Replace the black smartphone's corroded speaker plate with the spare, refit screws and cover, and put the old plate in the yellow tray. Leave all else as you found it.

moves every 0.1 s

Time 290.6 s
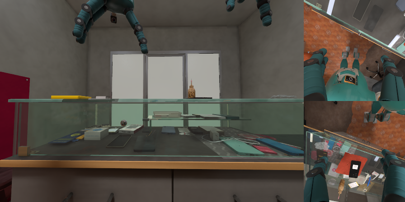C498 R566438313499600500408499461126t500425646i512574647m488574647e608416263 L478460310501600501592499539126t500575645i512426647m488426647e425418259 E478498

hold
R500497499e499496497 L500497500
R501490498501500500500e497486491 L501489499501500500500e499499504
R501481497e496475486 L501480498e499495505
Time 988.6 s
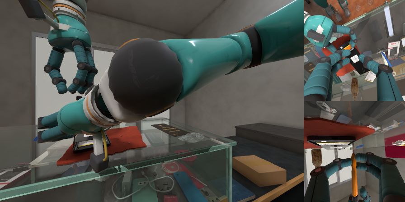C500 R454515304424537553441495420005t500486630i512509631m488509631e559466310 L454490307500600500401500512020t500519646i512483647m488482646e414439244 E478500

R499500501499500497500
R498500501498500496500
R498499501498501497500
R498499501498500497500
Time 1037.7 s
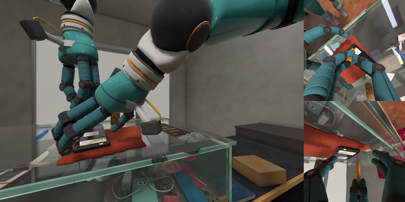C500 R471515299436569533455500411085t500449645i512551647m488551647e574445304 L460500305500600500409500542000t500503643i512494645m488496645e416438245 E478500

L500501501500553500500
L501502501500553500500e498508503
L502502501499554500500
L502501501499553500500
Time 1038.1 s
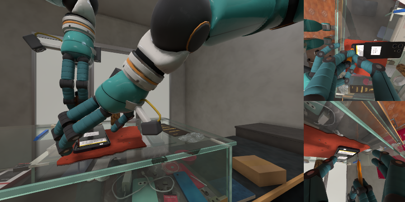C500 R471516299436569533455500411085t500449645i512551647m488551647e574445304 L461500306500600500467500594000t500503643i512494645m488496645e415442246 E478500

L501502500500552499500
L501502500500554499500
L501501500500553500500
L502501500500553500500
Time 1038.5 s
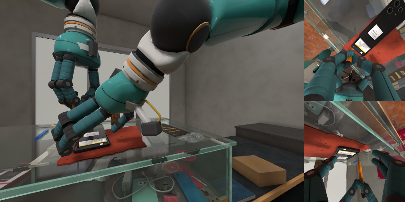C500 R471516299436569533455500411085t500449645i512551647m488551647e574445304 L461500306500600500543500590000t500503644i512494645m488496645e414446248 E478500

L502502499500553500500e498506502
L501502499500553500500
L500501498499553500500
L501501498499553499500
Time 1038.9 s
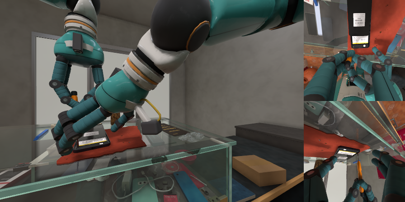C500 R471515299436569533455500411085t500449645i512551647m488551647e574445304 L462500305499600500594501533000t500503644i512494645m488496645e413449249 E478500

L501502498500553499500
L500502498500554500500
L499501498499553500500e499505500
L499502498499553499500
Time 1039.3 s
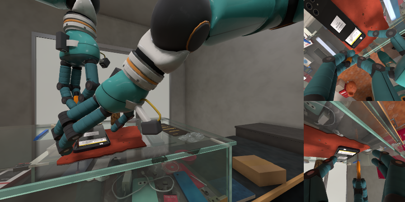C500 R471516299436569533455500411085t500449645i512551647m488551647e574445304 L462500305500600500590501456000t500503643i512494645m488496645e412452249 E478500

L499502499499553499500
L498502499499553500500
L499501499500553500500
L499501499500553500500
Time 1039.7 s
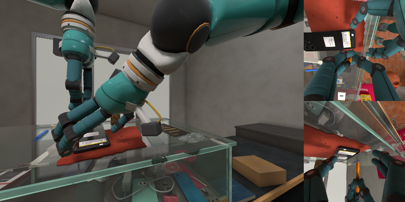C500 R471516299436569533455500411085t500449645i512551647m488551647e574445304 L461501304500600500532500405000t500503643i512494645m488496645e411455250 E478500

L498501500499553500500
L498501500499552500500
L498501500499549500500
L499502500500531500500
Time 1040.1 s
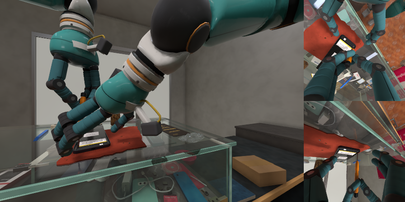C500 R471516299436569533455500411085t500449645i512551647m488551647e574445304 L460501304500600500458500409000t500503643i512494645m488496645e411458250 E478500

hold
hold
L500501500499500500500
hold
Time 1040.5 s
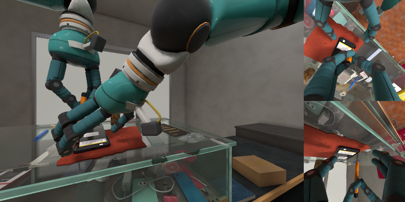C500 R471516299436569533455500411085t500449645i512551647m488551647e574445304 L461501304500600500448500414000t500503643i512494645m488495645e411459250 E478500

hold
L499499500
L500496500500496500500e500494499
L501496499500478500500e500492498
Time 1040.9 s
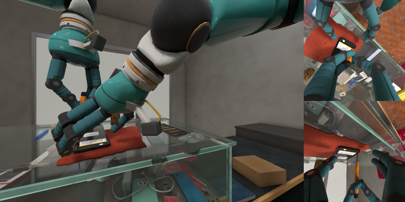C500 R471516299436569533455500411085t500449645i512551647m488551647e574445304 L461500304500600500450500413000t500503643i512494645m488495645e411458250 E478500

L501498499500458501500
L501499500501449501500
L502501501501448500500
L501500501500448500500
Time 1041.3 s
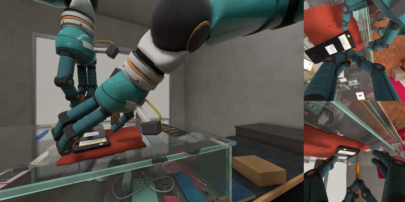C500 R471516299436569533455500411085t500449645i512551647m488551647e574445304 L461499304500600500517500401000t500503643i512494645m488495645e411455250 E478500

L501500501500448500500
L502500501501448500500
L501500501501447500500
L500500501500448500500e502490498
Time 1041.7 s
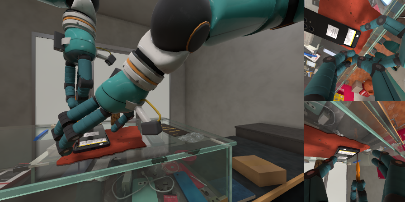C500 R471516299436569533455500411085t500449645i512551647m488551647e574445304 L462499304500600500582500443000t500503643i512494645m488495645e412453249 E478500

L500500502500448500500
L500500502500447500500
L500500501500447500500
L500499501500448501500
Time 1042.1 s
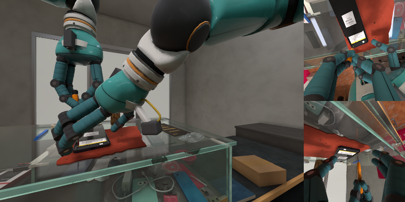C500 R471516299436569533455500411085t500449645i512551647m488551647e574445304 L462499305501600500598499519000t500503643i512494645m488495645e413449249 E478500

L499500501500449501500
L500500501501448501500
L499500501501448500500
L498500501500447500500
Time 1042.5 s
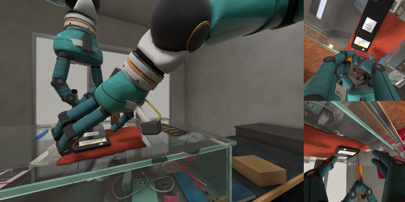C500 R471515299436569533455500411085t500449645i512551647m488551647e574445304 L461499306500600500556500583000t500503643i512494645m488495645e413446248 E478500

L498500501500448500500e503489497
L499500500500448501500
L499500499500448501500
L498500499500448500500
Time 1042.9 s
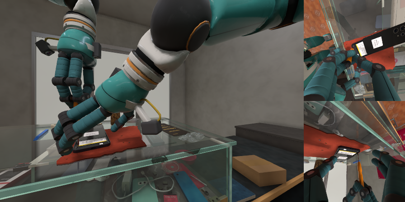C500 R471515299436569533455500411085t500449645i512551647m488551647e574445304 L461499306500600500482500598000t500503643i512494645m488495645e415442247 E478500

L498500500501447500500
L499500499500447500500
L500500498500448500500
L499500499500448501500
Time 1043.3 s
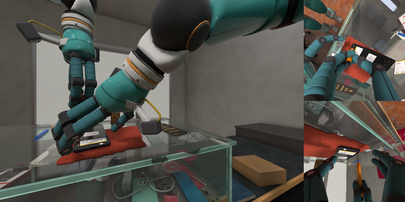C500 R471515299436569533455500411085t500449645i512551647m488551647e574445304 L460499305500600500417500556000t500503643i512494645m488495645e415438245 E478500

L499500499500451501500
L500501499500470500500
L500501499500489500500
L500501500
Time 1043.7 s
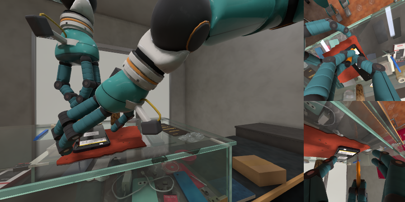C500 R471515299436569533455500411085t500449645i512551647m488551647e574445304 L460499305500600500401500512000t500503643i512494645m488495645e416436244 E478500

hold
hold
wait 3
L500501501
hold
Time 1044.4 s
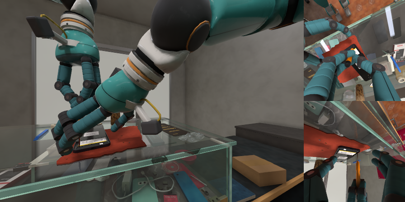C500 R471515299436569533455500411085t500449645i512551647m488551647e574445304 L460500305500600500401500512000t500503643i512494645m488495645e416436244 E478500

hold
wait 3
L499500499
hold
hold
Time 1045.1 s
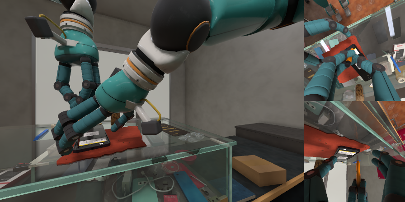C500 R471515299436569533455500411085t500449645i512551647m488551647e574445304 L460500305500600500401500512000t500503643i512494645m488495645e416436244 E478500

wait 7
L500501500e502497499
hold
L500501500500503500500
L500502501500522499500
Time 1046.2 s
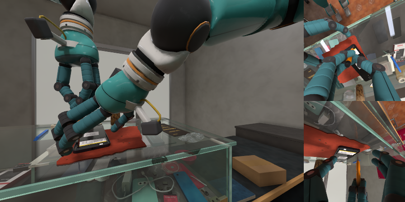C500 R471516299436569533455500411085t500449645i512551647m488551647e574445304 L460500305500600500401500514000t500503643i512494645m488495645e417435244 E478500

L500501502500541499500
L500501502500551500500
L500502501500553500500
L501502501500552500500
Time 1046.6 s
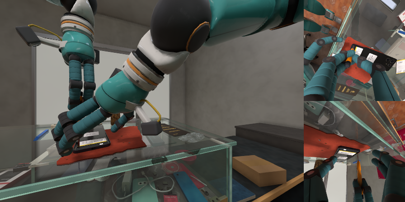C500 R471516299436569533455500411085t500449645i512551647m488551647e574445304 L460500305500600500433500574000t500503643i512494645m488495645e415440245 E478500

L501501502500552500500
L502501501500553500500
L502502501500554500500e499507503
L502502500500553500500
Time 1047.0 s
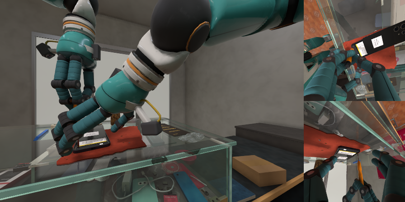C500 R471516299436569533455500411085t500449645i512551647m488551647e574445304 L461500306500600500505500600000t500503643i512494645m488496645e414444247 E478500

L502501500499553500500
L502501499499553500500
L501502499500553500500
L501502498500554499500
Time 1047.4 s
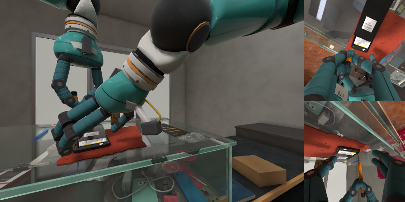C500 R471516299436569533455500411085t500449645i512551647m488551647e574445304 L461500306500600500574500567000t500503643i512494645m488496645e413447248 E478500

L501502498500553499500
L501501498500552500500
L501502499500553500500e499505501
L501502498499554500500
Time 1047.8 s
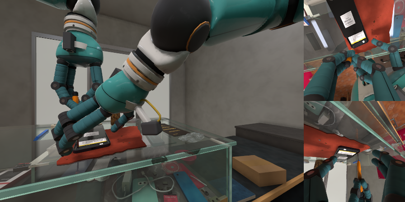C500 R471516299436569533455500411085t500449645i512551647m488551647e574445304 L462500305500600500600500495000t500503643i512494645m488496645e412451249 E478500

L500501498499553500500
L499502498499552499500
L499502498499553499500
L498502498500554500500
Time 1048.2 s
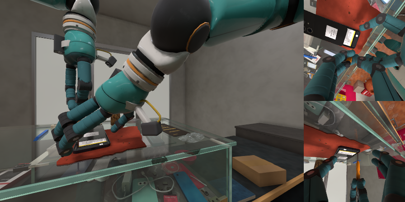C500 R471516299436569533455500411085t500449645i512551647m488551647e574445304 L462501304500600500566500425000t500503643i512494645m488496645e412454250 E478500

L498502499500553500500
L498501499499552500500
L498502499499553500500e498504500
L498502500499553500500
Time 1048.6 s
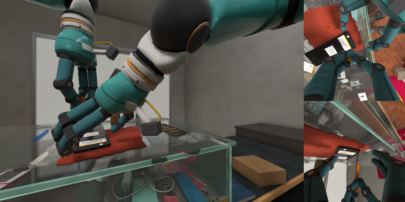C500 R471516299436569533455500411085t500449645i512551647m488551647e574445304 L461501304500600500493500400000t500503643i512494645m488496645e411456250 E478500

L498501500499549500500
L498502500499530500500
L499502500500511500500
hold
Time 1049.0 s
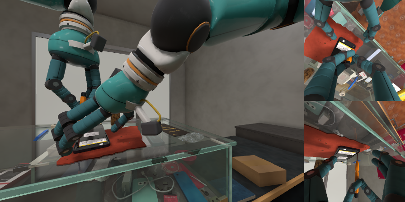C500 R471516299436569533455500411085t500449645i512551647m488551647e574445304 L461501304500600500449500414000t500503643i512494645m488496645e411458250 E478500

hold
L499499500
L499496500500496500500
L500496500500478500500
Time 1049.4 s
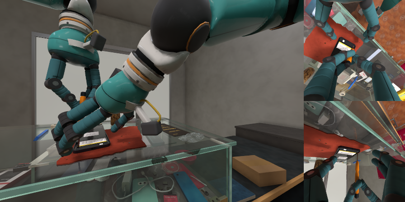C500 R471516299436569533455500411085t500449645i512551647m488551647e574445304 L460500304500600500450500413000t500503643i512494645m488495645e410457250 E478500

L502498500500459500500
L502500500500449500500
L502500500500448500500
L501500501500447501500
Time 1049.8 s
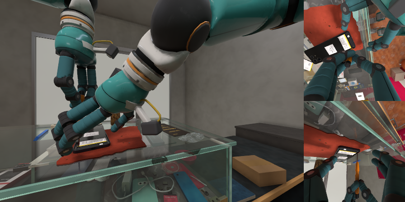C500 R471516299436569533455500411085t500449645i512551647m488551647e574445304 L461499304500600500517500402000t500503643i512494645m488495645e411455250 E478500

L501500501500448501500e502491499
L502500501501448500500
L501500501501448500500
L501500502501448500500
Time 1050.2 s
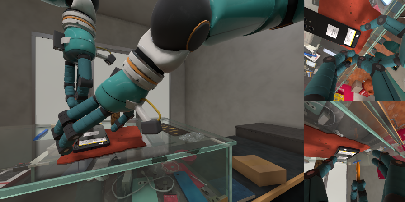C500 R471515299436569533455500411085t500449645i512551647m488551647e574445304 L462499304500600500582500443000t500503643i512494645m488495645e412452249 E478500

L501501502500448500500
L500500502500447500500
L500500502500448501500
L499500502500447500500e503490497
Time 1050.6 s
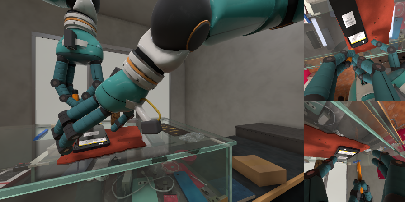C500 R471515299436569533455500411085t500449645i512551647m488551647e574445304 L462499305500600500598500518000t500503643i512494645m488495645e413449249 E478500

L499500501500448500500
L499499501501448501500
L498501501500448501500
L498500501500448500500
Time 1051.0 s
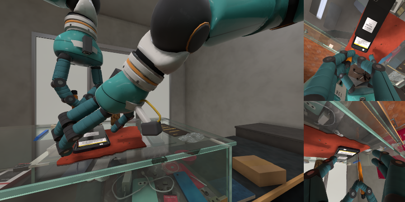C500 R471516299436569533455500411085t500449645i512551647m488551647e574445304 L461500306500600500556500583000t500503643i512494645m488495645e414446248 E478500

L498500501501448500500
L498500500500447501500
L498500499500448500500
L499500499500447500500e502488495
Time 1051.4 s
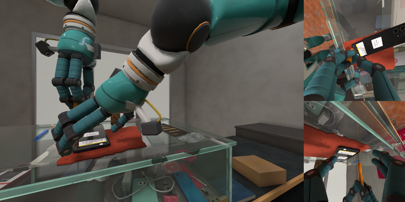C500 R471516299436569533455500411085t500449645i512551647m488551647e574445304 L460499306500600500482500598000t500503643i512494645m488495645e414443247 E478500

L498500499500447500500
L499500499500448501500
L499500498500448501500
L500500498500448500500
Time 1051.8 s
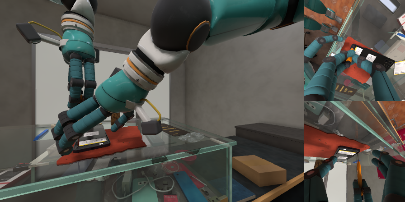C500 R471515299436569533455500411085t500449645i512551647m488551647e574445304 L460499305500600500417500556000t500503643i512494645m488495645e416438245 E478500

L499500499501451500500
L499501499500470500500
L500501500500489500500
hold
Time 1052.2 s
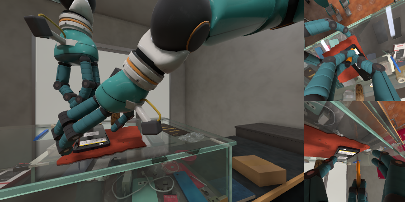C500 R471515299436569533455500411085t500449645i512551647m488551647e574445304 L460500305500600500401500512000t500503643i512494645m488495645e416435244 E478500

hold
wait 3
L500501499
hold
hold
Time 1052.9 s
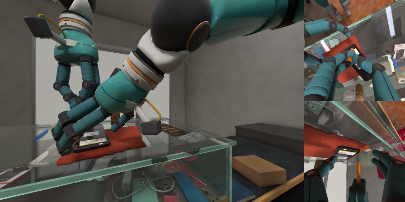C500 R471515299436569533455500411085t500449645i512551647m488551647e574445304 L460500305500600500401500512000t500503643i512494645m488495645e416435244 E478500

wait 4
L499500501
hold
hold
L500501500
hold
hold
L500501500
hold
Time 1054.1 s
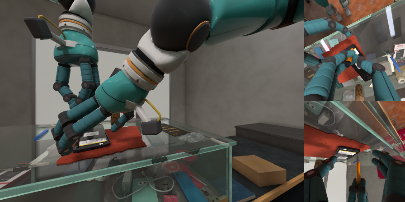C500 R471515299436569533455500411085t500449645i512551647m488551647e574445304 L459500305500600500401500512000t500503643i512495645m488495645e416435244 E478500

L500502500
hold
L500502500
Lm500501500
hold
L500502500
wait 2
L500502501500522500500
L500503501500544500500
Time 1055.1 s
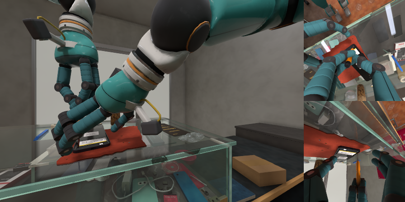C500 R471516299436569533455500411085t500449645i512551647m488551647e574445304 L460500305500600500403500524000t500503643i512495645m488496645e416436244 E478500

L500503502500552500500
L500502502500552500500
L501502502499553500500e499508504
L501502501500550500500
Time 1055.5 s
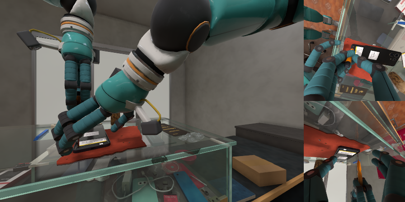C500 R471515299436569533455500411085t500449645i512551647m488551647e574445304 L460501306500600500447500585000t500503643i512494645m488496645e414441246 E478500

L501502501500532500500
hold
hold
hold
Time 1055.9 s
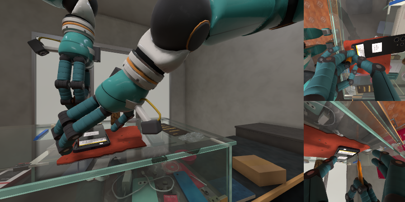C500 R471515299436569533455500411085t500449645i512551647m488551647e574445304 L460500306500600500473500596000t500503643i512494645m488496645e414442247 E478500

L501502500500523500500
L501503500500545500500
L501503500500552500500
L502502500500553500500
